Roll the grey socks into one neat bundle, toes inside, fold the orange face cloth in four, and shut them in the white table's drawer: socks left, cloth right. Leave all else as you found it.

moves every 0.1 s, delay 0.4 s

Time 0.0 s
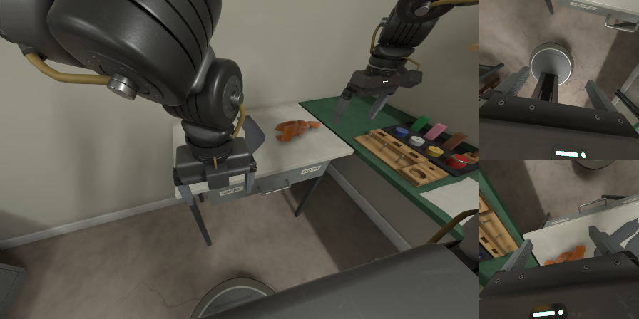C545 R584567356500600500403500476110e610487298 L490576298500600500597500524110e428495294 E486546

hold
R500498500 L500498500
R500493500e500493500 L500493500e500493500
R500485500e500486500 L500486500e500486500
R500478500e500479500 L500478499e500479500
R500473499e499476499 L500473499e499475498
R500472499e498474498 L500471500e499474497
R499474500e498475499 L500474500e500476498
R499478500e500478500 L499479500e500479501
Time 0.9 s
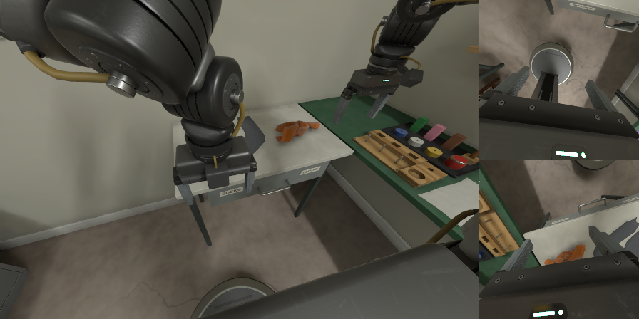C545 R584566356500600500403500476110e610487298 L490576298500600500597500524110e428494294 E486546

R500479500e501478501 L500480500e500478501
R500477500e501477500 L500478500e500477500
R500477500e500477500 L500476500e500476500
R500477499e500477500 L500477500e500477500
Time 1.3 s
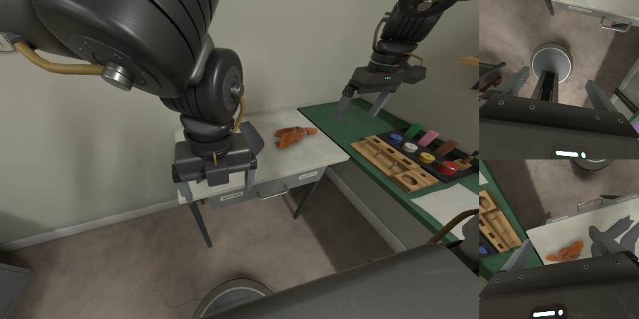C545 R584565356500600500403500476110e610486297 L490574298500600500597500524110e428494293 E486546

R500478499e500477500 L499478500e500478501
R500477500e500477500 L500477500e500477500
R500478500e500477501 L500477500e500478500
R500479500e501478501 L500479499e500478501
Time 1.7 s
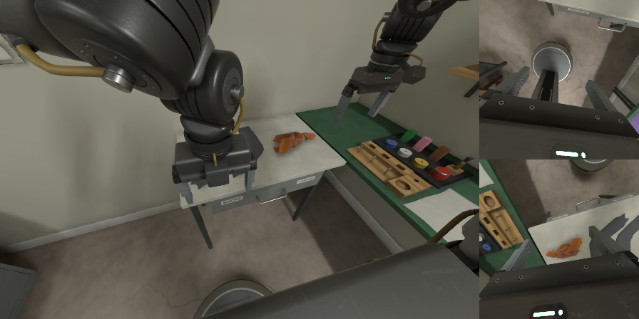C545 R584565356500600500403500476110e610486297 L490575298500600500597500524110e428494293 E486546

R500482500e502480502 L500483499e500480503
R500489500e502486502 L500489500e501487503
hold
R500500500
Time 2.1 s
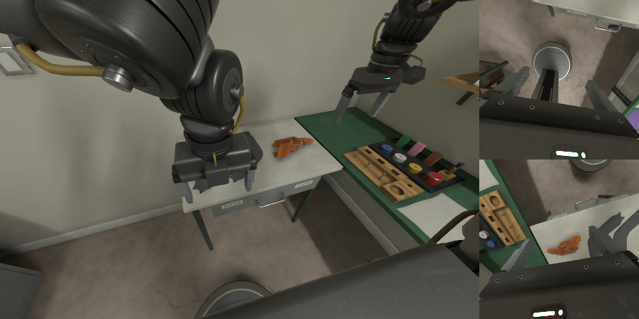C545 R584565356500600500403500476110e610486297 L490575298500600500597500524110e428494293 E486546

L500500500
hold
hold
L490504500500483500500e491494494
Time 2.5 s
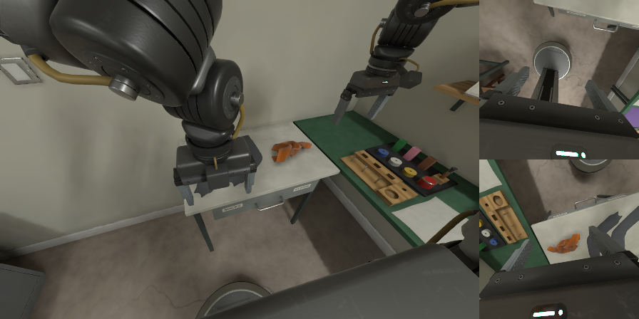C545 R584567356500600500403500476110e610487298 L490577298500600500597500524110e428495295 E486546

L480508501500467500500e482497495
L473511502500457500500e476503499
L473512502500456500500e475510504
L473512502500455500500e475511503
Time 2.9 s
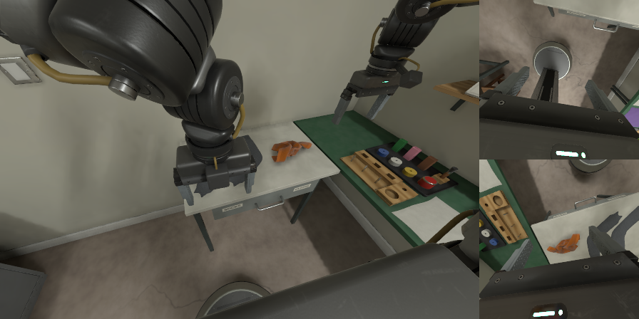C545 R584567356500600500403500476110e610487298 L490577298500600500597500524110e428495294 E486546

L474512502500456500500e475511502
L474512501500456500500e475510501
L474511502500456500500
L474511502500455500500
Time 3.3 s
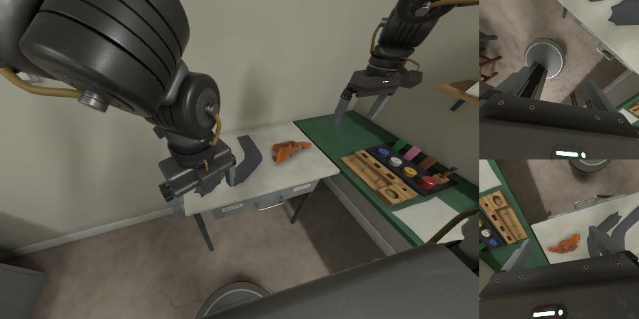C545 R584567356500600500403500476110e610487298 L482580298500600500574500568110e421496294 E486546

L474511502500456500500
L474512502500456500500e478505494
L474512501500456500500e480498489
L474511501500456500500e480499489
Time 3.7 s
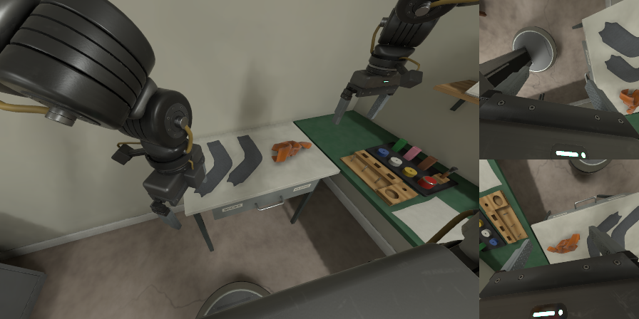C545 R584567356500600500403500476110e610487298 L471585299500600500522500597110e411500294 E486546

L474511501500456500500e479505492
L474512502500456500500
L474512502500456500500
L474512502500456500500
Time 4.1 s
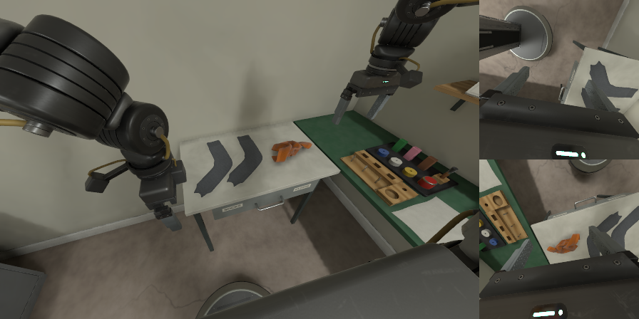C545 R584567356500600500403500476110e610487298 L461590300500600500463500593110e402502292 E486546

L475511502500457500500
L474511501500456501500e480509492
L474511501500456501500e480508491
L474511502500456500500e480509490
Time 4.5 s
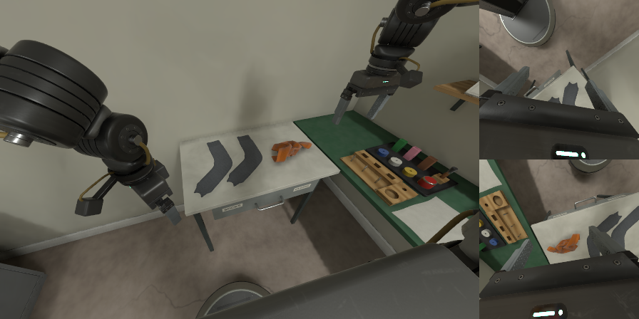C545 R584567356500600500403500476110e610487298 L451595301500600500417500556110e393505290 E486546

L474512503500456500500e479511490
L474512502500456500500e480511489
L474512502500456500500e480512489
L475511501500456500500e480512489
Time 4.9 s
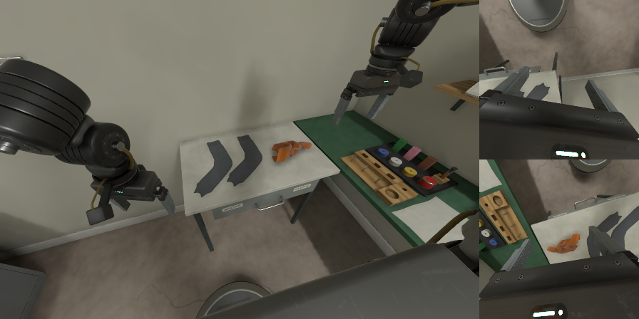C545 R584567356500600500403500476110e610487298 L441599301500600500400500500110e384510287 E486546

L474511502500456500500e482510488
L474512502500457500500e486501485
L474512502500457500500e487501485
L475511502500456500500e486506487
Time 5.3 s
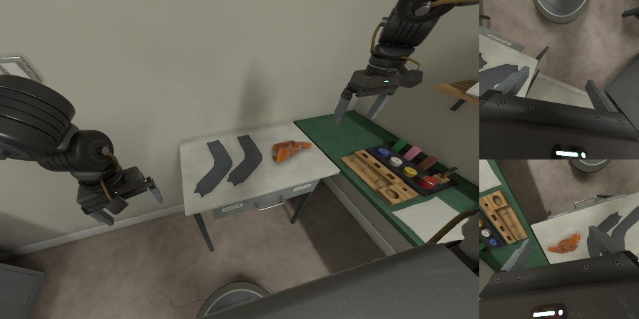C545 R584567356500600500403500476110e610487298 L431604302500600500418500443110e376514282 E486546

L474511501500455500500e484512487
L474511502500456500500e486512488
L475511501500459500500
L484507501500473500500
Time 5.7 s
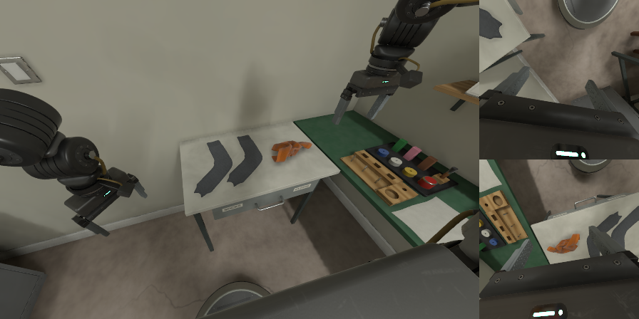C545 R584567356500600500403500476110e610487298 L421609303500600500463500407110e370516277 E486546

hold
L500500500500498501500
hold
hold
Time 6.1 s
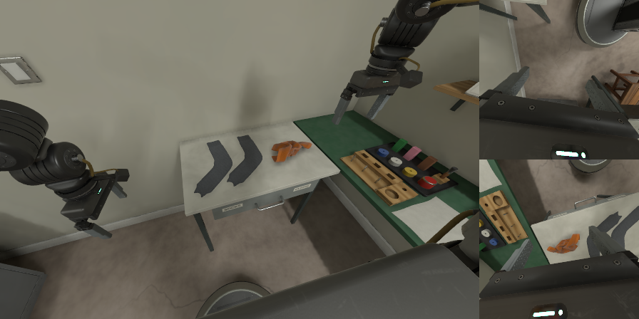C545 R584567356500600500403500476110e610487298 L411613304501600500522500403110e363521272 E486546

hold
hold
R500498500
R502497500501500501500
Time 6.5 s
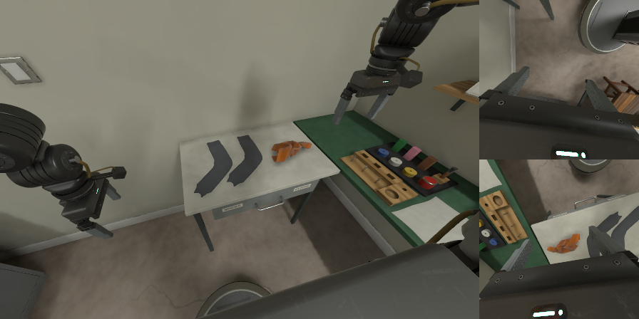C545 R584567356500600500403500476110e610487298 L409614304500600500532500405110e362522271 E486546

R504494500503500502500
R506492499504499503500
R508489499504499503500
R509487499505499503500
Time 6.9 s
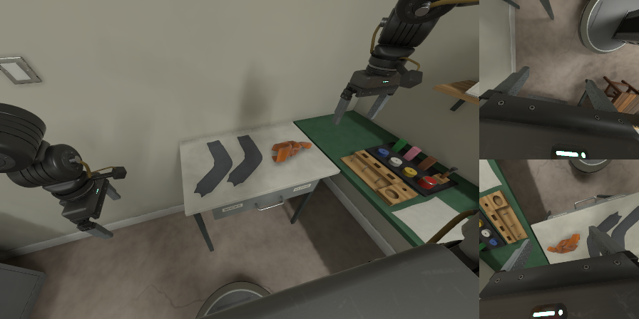C545 R584567356500600500403500476110e610487298 L409614304500600500532500405110e363522271 E486546

R510486499506499504500
R511485499507498505500
R513483498508498506500
R514482497509498506500
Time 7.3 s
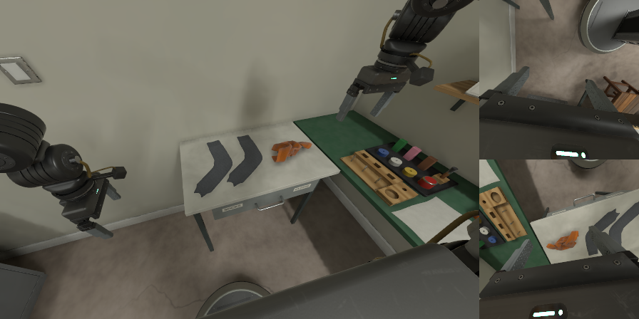C545 R586564356497600504403498476110e614487294 L409614304500600500532500405110e362522271 E486546

R515483496510498507500
R516485495510498507500
R518488494510498508500e527518472
R519492493509498508500e527521472
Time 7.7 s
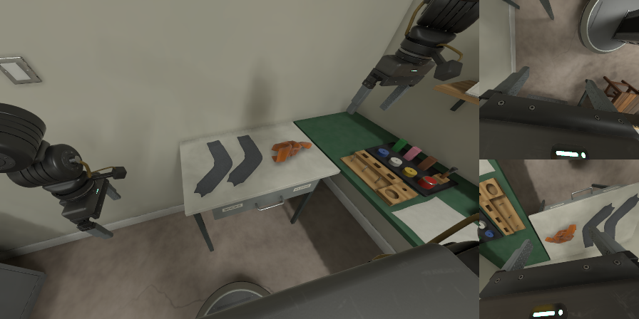C545 R591558355490599513404494473110e621489286 L409614304500600500532500405110e363522271 E486546

R520498491508498509500e528527474
R520505490506498509500e528532478
R518513490504498510500e527536481
R515521490503498511500e526540485
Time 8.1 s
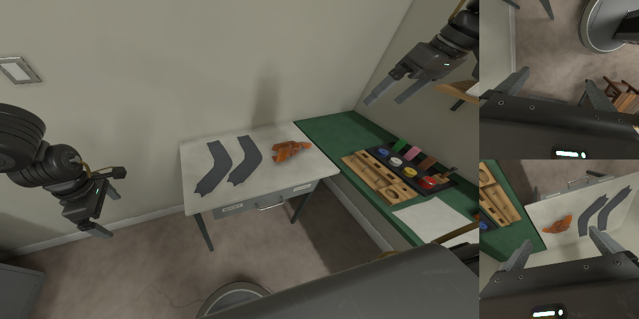C545 R597552354480594526406488469110e632495276 L409614304500600500532500405110e363522271 E486546

R509528491501497511500e524543489
R503533492500496511500e521546495
R495536494499494511500
R486536496499492511500
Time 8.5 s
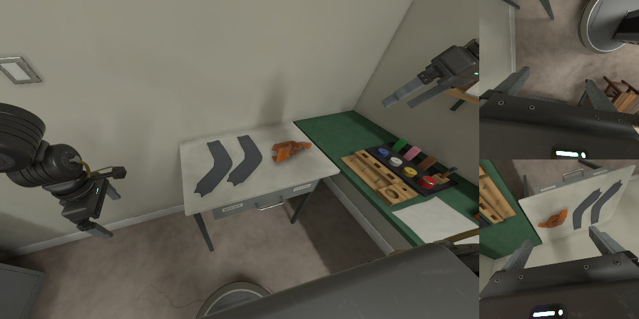C545 R604553350467588534409479465110e643507267 L409614304500600500532500405110e362522271 E486546

R478535498499490510500e511547513
R470533500500488510500e506546520
R462530501500486509500e502544527
R456526501501484507500e498538531
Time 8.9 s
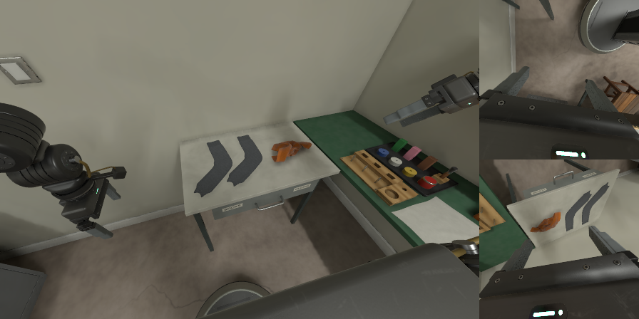C545 R606565347452581532415466460110e652525264 L409614304500600500532500405110e362522271 E486546

R451521501501482506500e493533536
R448516500502480504500e489528539
R447512499503480503500e486520543 Le501499500
R447507499504479501500e483511544
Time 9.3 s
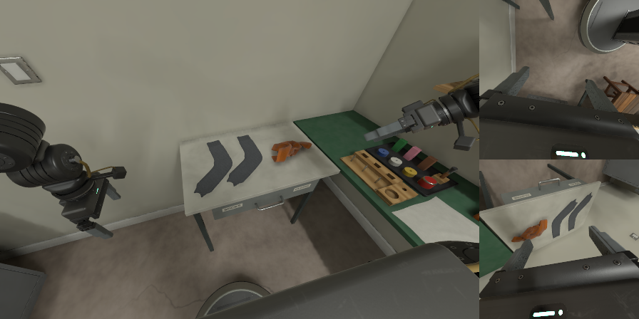C545 R595578346437574523428455448110e654543271 L409614304500600500532500405110e362522271 E486546

R448505496505479499500e481505544
R451502494506478497500e478496543
R454500492506479495500e476488541
R459498492506479494500e474483540
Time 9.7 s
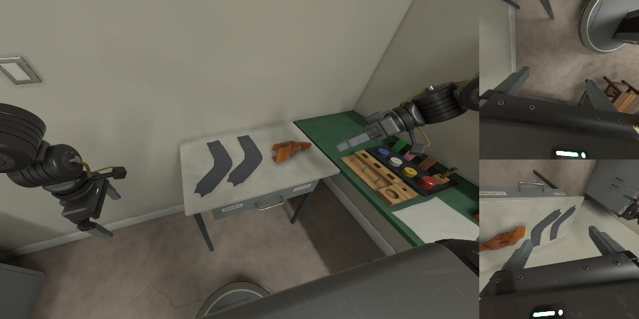C545 R575585347428569507447452430110e651555286 L409614304500600500532500405110e363522271 E486546

R465497491507480492500e473478536
R470497491508481491500e473473531
R476496492508483490500e473466525
R482496492508484489500e473465521
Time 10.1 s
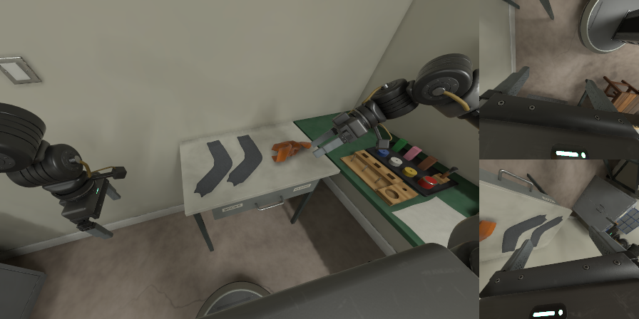C545 R556587345431572492468459414110e642554303 L409614304500600500532500405110e363521271 E486546

R487496493508485488500e473462517
R492496495508487487500e474461513
R496495496508489487500e475460508
R501495497508490487500e476462504 L500500500
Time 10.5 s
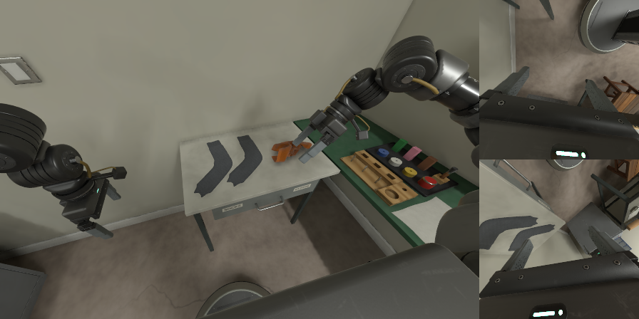C545 R544586341443581483488471405110e632543316 L409614304500600500532500405110e363522271 E486546

R504494499508491487500e478462500
R507493500508493487500e480463497
R509493501507494488500e481465495
R510493501506495488500e483469494
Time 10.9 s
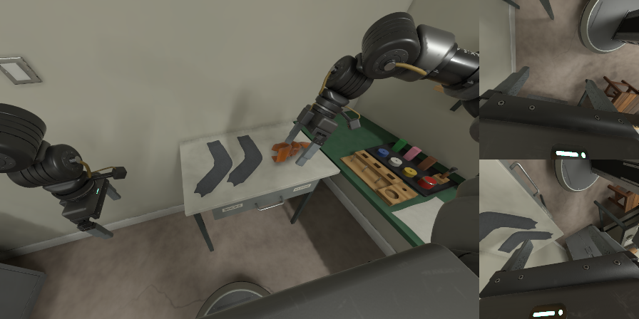C545 R540584339461591483502483402110e622528321 L409614304500600500532500405110e363522271 E486546

R511493502505496489500e484472493
R511493502505497490500e487475492
R510493502505498492500e489477491
R509493502504498493500e491481492
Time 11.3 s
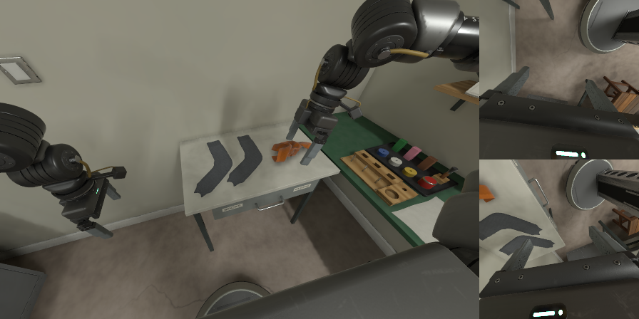C545 R542582339479597490510492401110e614514321 L409614304500600500532500405110e363521271 E486546

R508494501503499494500e492485493
R507495501502499495500e494488494
R505497501502500497500e496492495
hold
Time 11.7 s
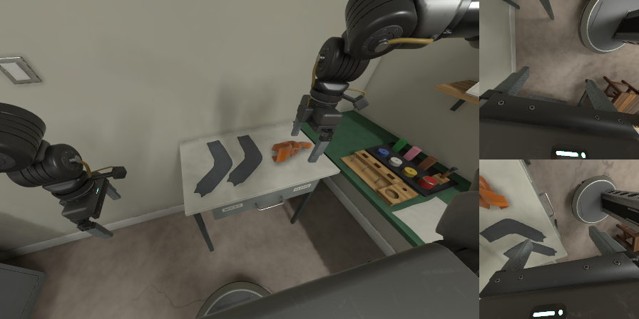C545 R546579340493600496514497401110e608504317 L409614304500600500532500405110e363521271 E486546

R501499500
hold
hold
hold
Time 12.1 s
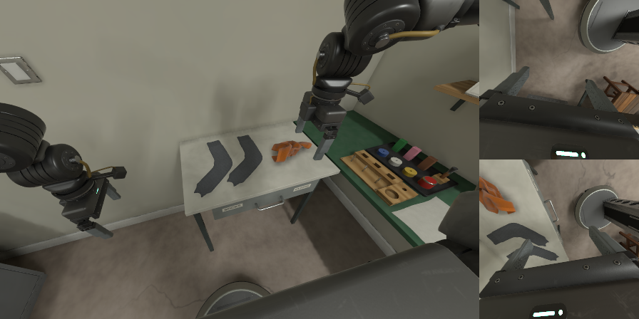C545 R549577340499600500515500401110e606499315 L409614304500600500532500405110e363521271 E486546

B500500496
B500500485
B500500469
R502500500 L502500501 B500500453
R504501500500500500500 B500500441
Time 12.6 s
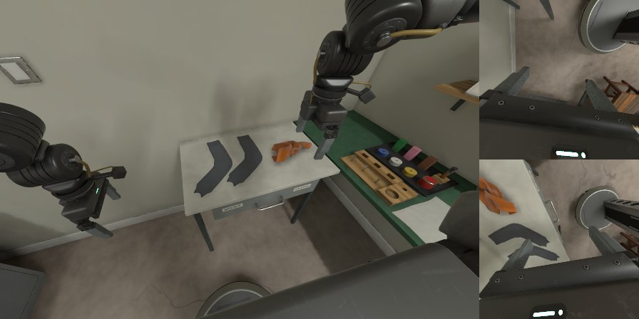C545 R549576341500600500515500401110e606498315 L409614304500600500532500405110e363521271 E486546

L502499501500501500500 B500500431
R502500499 L501499500 B500500426
B500500424
B500500428
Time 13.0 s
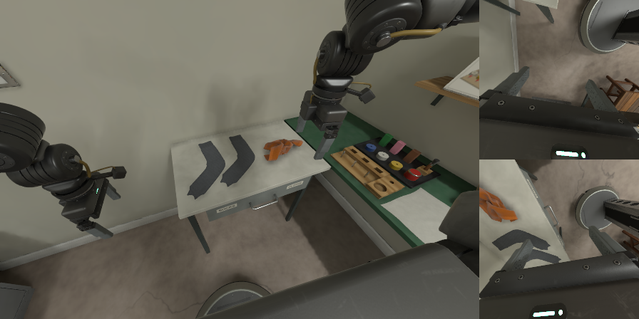C545 R549576341500600500515500401110e606498315 L409614304500600500532500405110e363521271 E486546

B500500435
B500500447
R499500500 B500500460
B500500476
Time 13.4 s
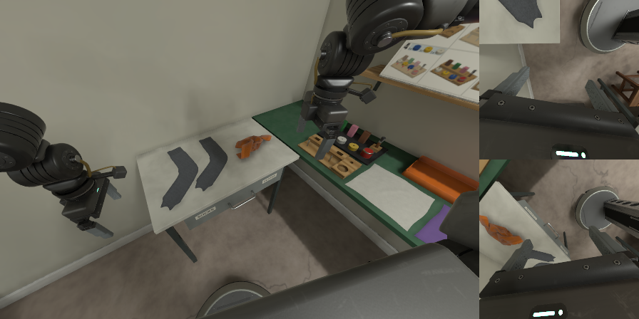C545 R550577340500600500515500401110e606499314 L409614304500600500531500405110e363521271 E486546

R497499500 L498500499 B502500491
L498500499500499500500 B509500500
B521500502
B534500501
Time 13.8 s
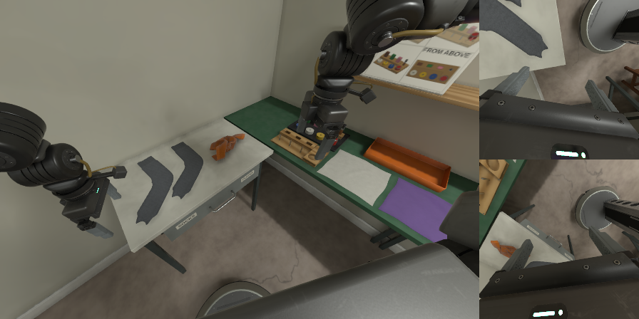C545 R550577340500600500515500401110e606499314 L409614304500600500531500405110e362521271 E486546

B545500500
B554500500
B562500500
B566500500
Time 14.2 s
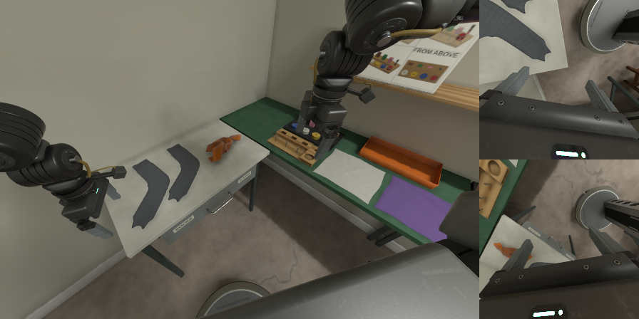C545 R549576341500600501515501401110e606499316 L409613304500600501532501405110e363522273 E486546

R499500500 B569500499
B568500499
B564500500
B558500500
